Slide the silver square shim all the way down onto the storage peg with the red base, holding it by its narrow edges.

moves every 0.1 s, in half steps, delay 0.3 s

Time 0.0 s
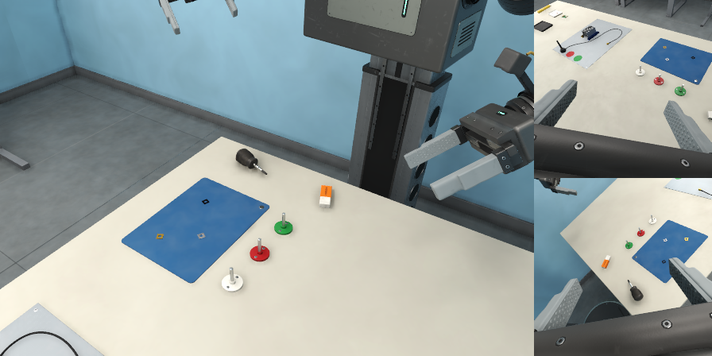C537 R471562462539558428409517463110e427548566 L550580359414550488505531595110e670557375

hold
L492504503499498497500
L481508505499494493500
L456518512500488485500
L431528519500482478500
L416532524499478476460
L421530523499478476460e325492442
L427526524499480478460e343452451
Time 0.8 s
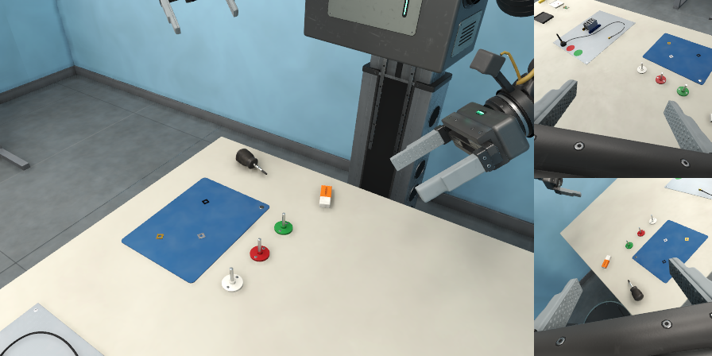C537 R471562462539558428408517463110e427548566 L542583362420558482500530595110e653565367

L432526523500480478460e356414461
L433530526503480477463e357396473
L429532524505480478500e359392489
L420540530508478475500e343402508
Re500502500 L414544534511474474500e335416531
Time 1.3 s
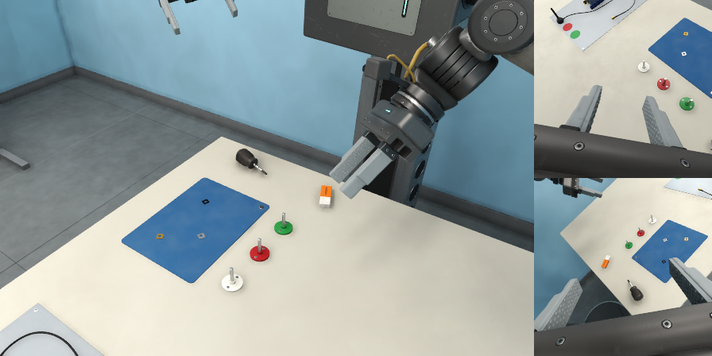C537 R471562462539558428408517463110e427548566 L524590367435570470490531595046e621558356

L412548539513474473500e341428548
Re501498503 L411550541515476474500e356438559
L415552542519476475500e367452570
L415554542520478478500e376462578
L419560542523480477500e388494581
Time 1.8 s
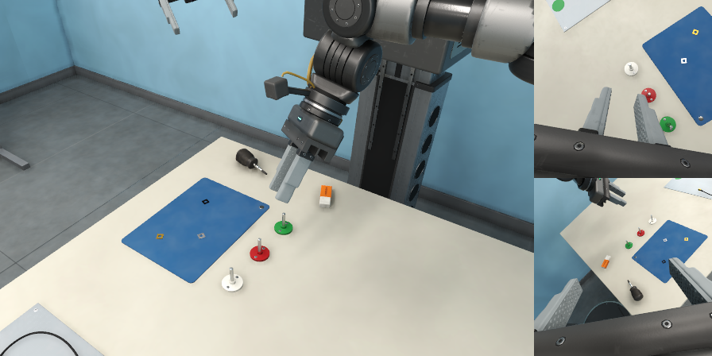C537 R471563462539558428409517463110e427549565 L501603376462586467476525594030e574532364

L419562542526480479500e395522584
L425570544529482477500e401538591
L435576542529484477500e405544601
L447574534527488481500e415554603
L461568527524490484500e430564605
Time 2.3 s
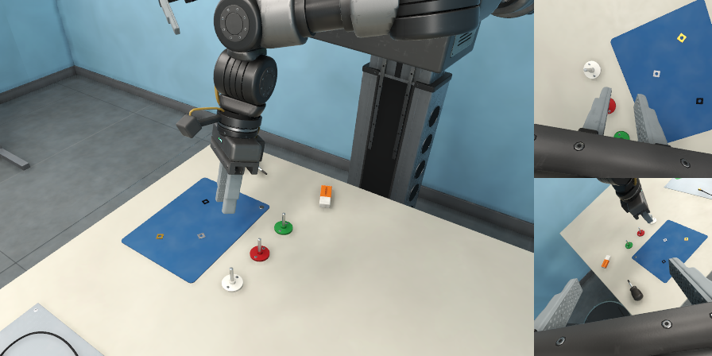C537 R471563462539558428408517463110e427548566 L481616385484597479463514592030e549529380

Re500500500 L478552517517494490500e451560586
L488532508510498496500
L496512500505498498500
hold
hold
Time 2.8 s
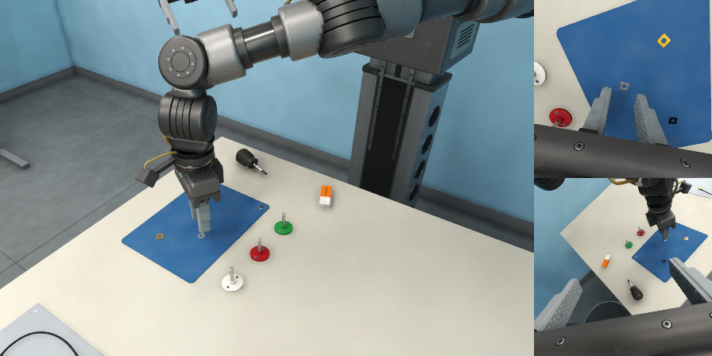C537 R471562462539557428409517463110e427549565 L470632392500600499455501590030e529544407

hold
L501512498499500502487
L502522496
L502526496e501518503
L499522497500502500500e497514507
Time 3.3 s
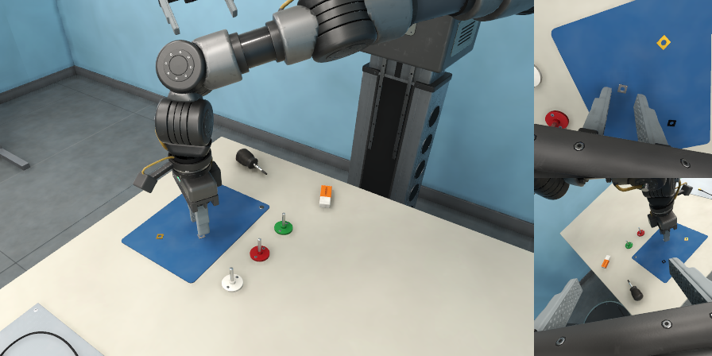C537 R471563462539557428409517463110e427548566 L470634392500600500455500589029e527547411

L500516500e498510506
L499512502e498508504
L500508500
L500506500
hold
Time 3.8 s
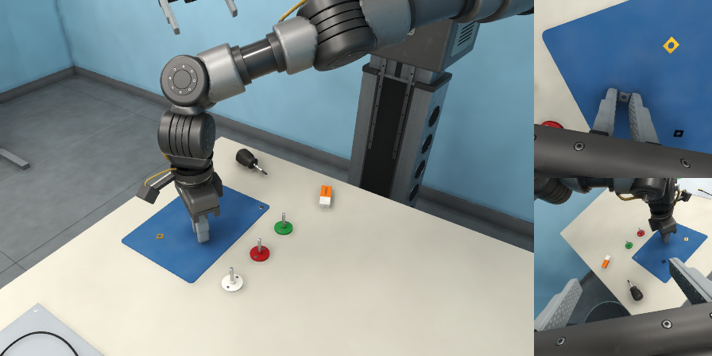C537 R471562462539557428409517463110e427548566 L470639392500600500456500590017e527550412

hold
L500504500500500500497
hold
hold
hold
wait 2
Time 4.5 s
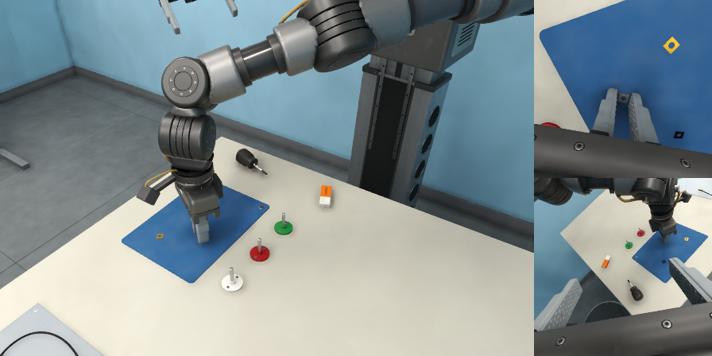C537 R471562462539557428409517463110e427549566 L470640392500600500456500590014e527551412

hold
hold
L501504498500500500497
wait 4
L500502500
L500498500
L500492500
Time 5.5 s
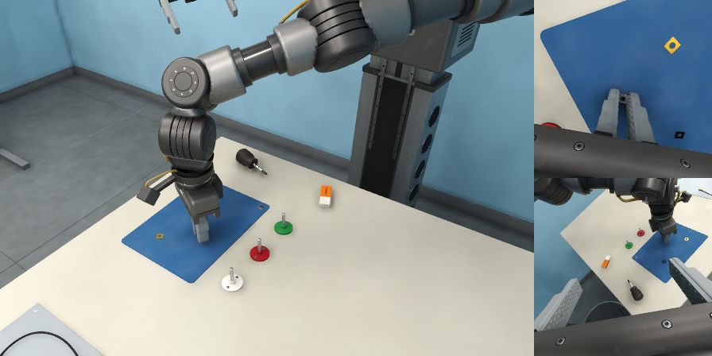C537 R471562462539558428409517463110e427549566 L470640392500600500456500590012e527551412

L500484500
L503472499
L507462499
L521454491498498499500
L536452487
L551460478
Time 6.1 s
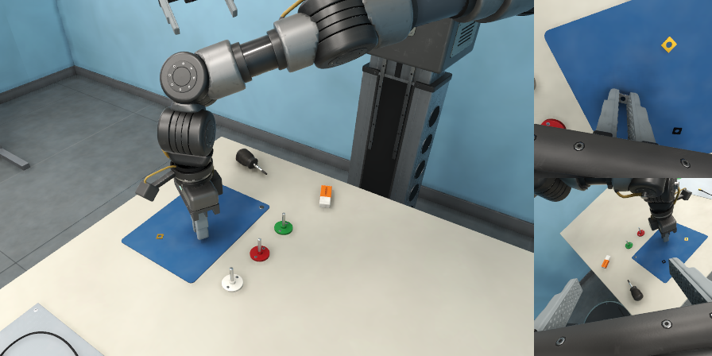C537 R471562462539557428409517463110e427549566 L470636392500600500456500590012e528546409

L562472476499500497500
L567486474
L567494476
L563500474500500500500
L557504478
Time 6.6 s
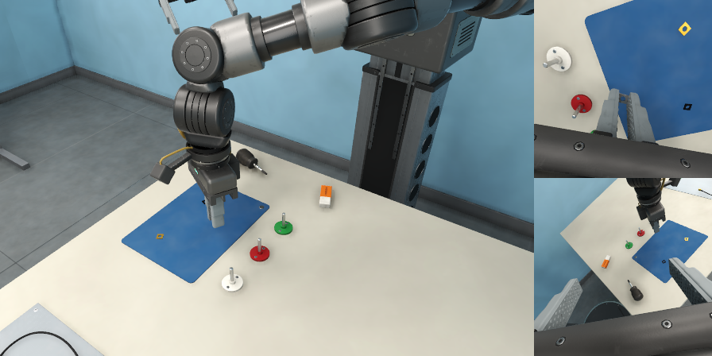C537 R471562462539557428409517463110e427549566 L480627388500600498455502589012e537536393

L547510481498500499500
L533514488
L519514495
L510512498
hold
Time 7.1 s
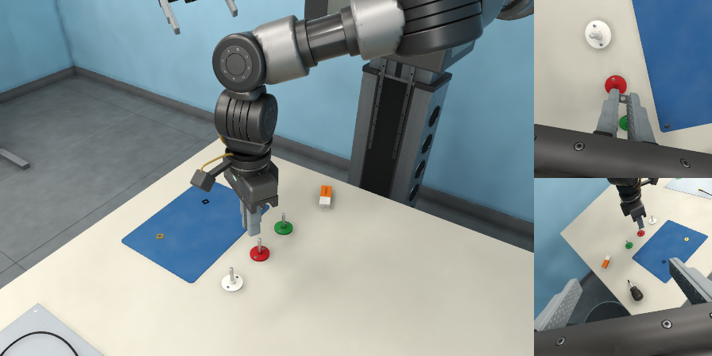C537 R471562462539558428409517463110e427549566 L495627382500600497455503589012e550533379

hold
hold
L500502500
L500504500
L500506500
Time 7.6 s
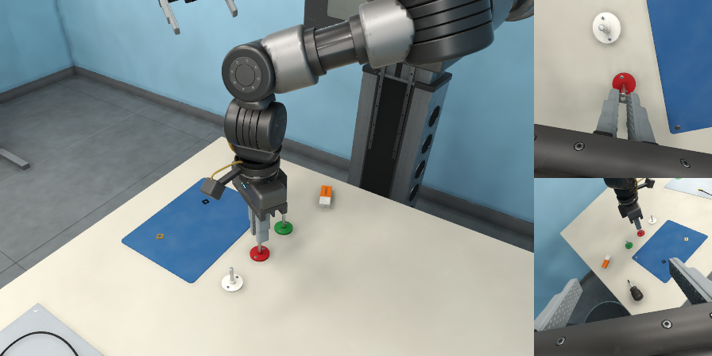C537 R471562462539558428409517463110e427549566 L498629381501600497455503589012e552535377

L500506500
L500506500
L500506500
hold
L500504500
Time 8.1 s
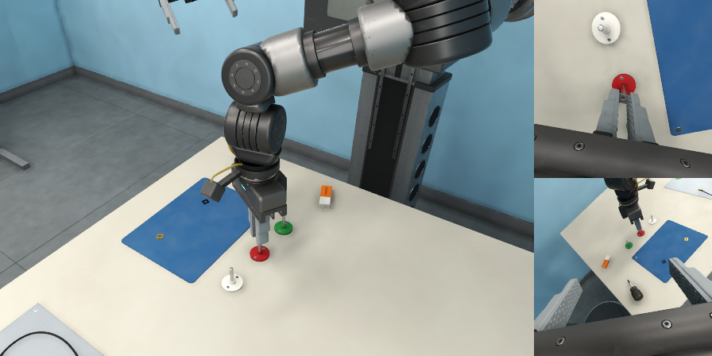C537 R471562462539558428409517463110e427549566 L497630381501600497455503589012e552535377

L500504500
L500506500
L500510500
L500512500
L500512500
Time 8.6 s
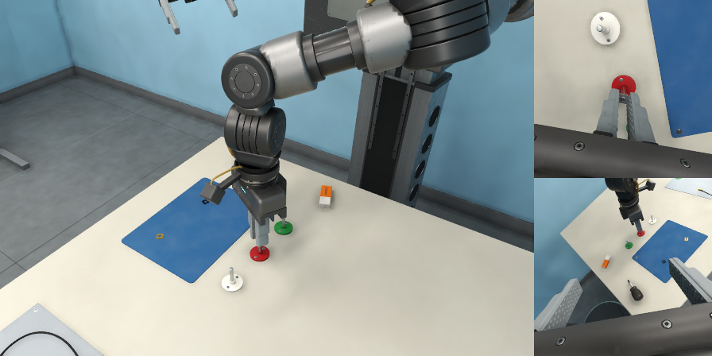C537 R471562462539558428409517463110e427549566 L497632381501600497455503589012e552536378

L500512500
L500514500
L500514500
L500514500
L502514501
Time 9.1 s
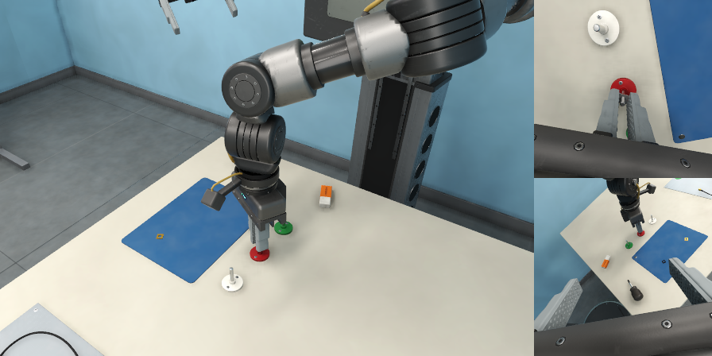C537 R471562462539558428409517463110e427549566 L497635381501600497455503589012e551539378

L502510501
L500508500
L500506500
L500506500
hold
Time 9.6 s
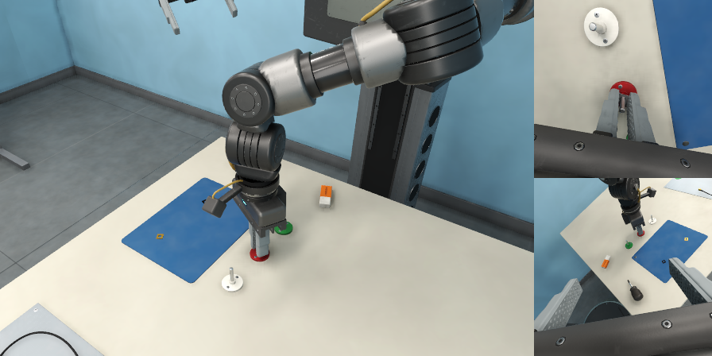C537 R471562462539558428409517463110e427549566 L497638381501600497455503589012e551541378

hold
hold
L500502500500500500514
hold
hold
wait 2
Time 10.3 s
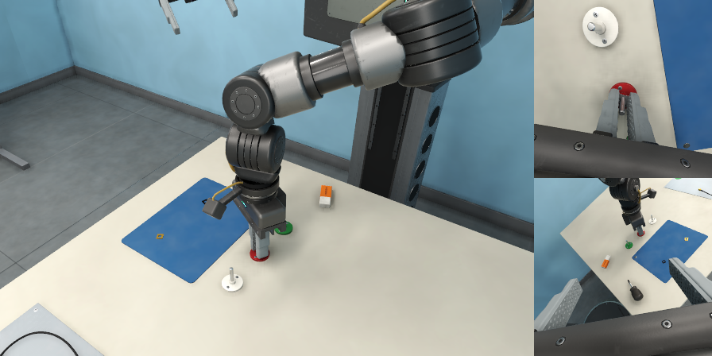C537 R471562462539558428409517463110e427549566 L497639381501600497455503589012e551541378

hold
L501492498
L501482498
L500464500
L500444500
L502436501496500505512
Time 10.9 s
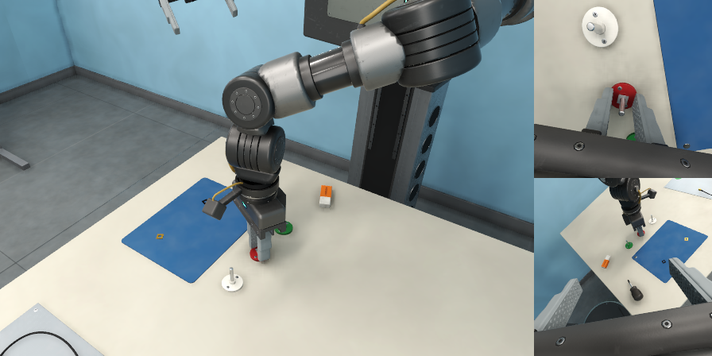C537 R471562462539558428409517463110e427549566 L497638381501600497455503589026e551541378

L502438501489500517500
L504444502484502528520
L506446502482500532500e556458465
L507446503482500534508
L508446506482500532500
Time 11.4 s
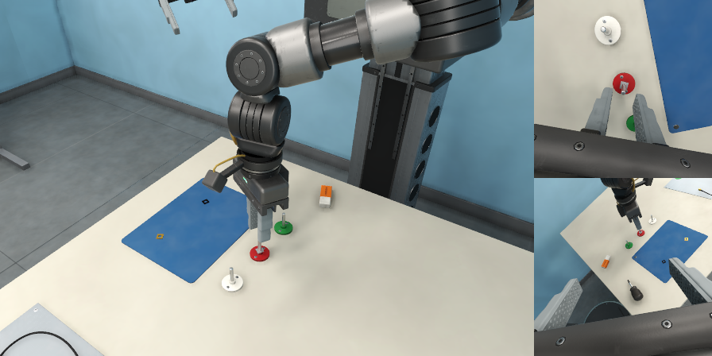C537 R471563462540557428409517463110e427549566 L497626381496600493455504589034e555532375

L512448507482500532508
L513448510482500532500
L517450511482500532508
L521454511482500532500
L520464510485500526500
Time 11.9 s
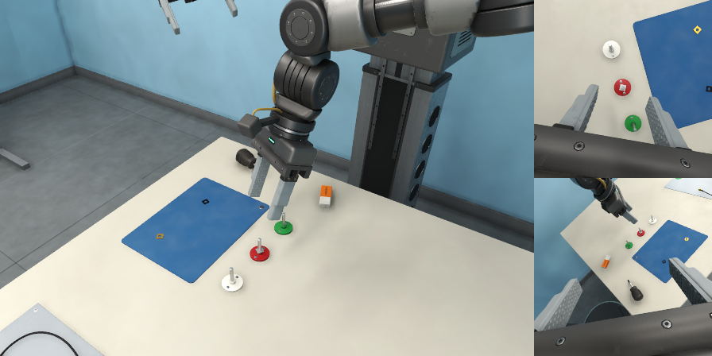C537 R471562462540557428409517463110e427549566 L500610382466591476453506588062e570522367

L514476508490502518500
L507486505494502508500
L503496503498500504500
hold
hold
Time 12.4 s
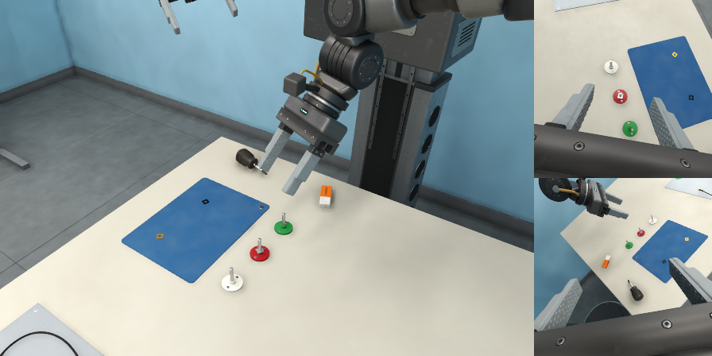C537 R471562462539557428409517463110e427549566 L504601385447578466452507588070e574519365

hold
hold
hold
hold
hold
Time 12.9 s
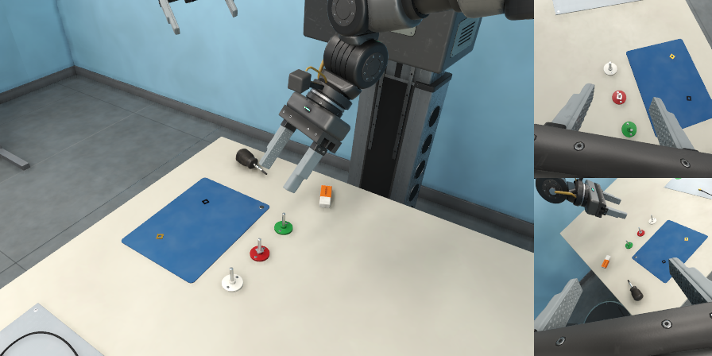C537 R471562462539558428409517463110e427549566 L504600385446576465452506588070e574519366

hold
hold
hold
hold
hold
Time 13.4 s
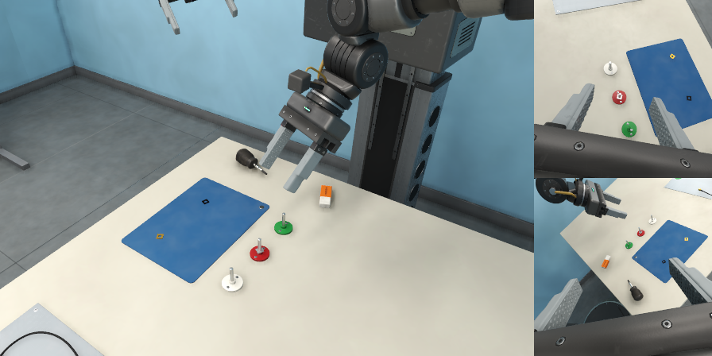C537 R471562462539558428409517463110e427549566 L504601385446576465452506588070e574519366

done
